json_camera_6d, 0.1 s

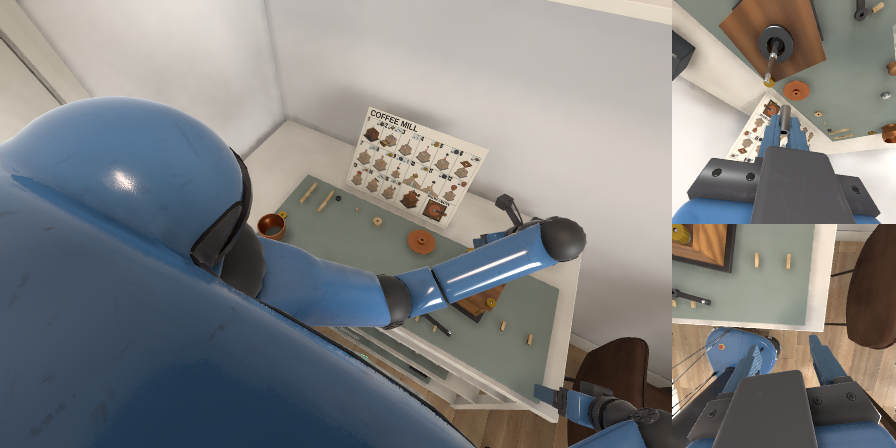R 475 370 605, 7 31 95, 95 25 -16, 69. L 369 49 717, -8 10 99, -99 14 -9, 14. Base. Camera 882, 0 -54 -84
{"right": {"position": [0.475, 0.370, 0.605], "rotation": [0.287, -0.915, 0.282, 0.955, 0.251, -0.158], "gripper": 0.069}, "left": {"position": [0.369, 0.049, 0.717], "rotation": [0.153, 0.984, -0.090, -0.985, 0.145, -0.092], "gripper": 0.014}, "base": [0.000, 0.000, 0.000]}

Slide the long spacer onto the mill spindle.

{"right": {"position": [0.475, 0.370, 0.605], "rotation": [0.287, -0.916, 0.281, 0.955, 0.251, -0.158], "gripper": 0.069}, "left": {"position": [0.398, 0.067, 0.695], "rotation": [0.092, 0.991, -0.095, -0.995, 0.087, -0.055], "gripper": 0.010}, "base": [0.000, 0.000, 0.000]}
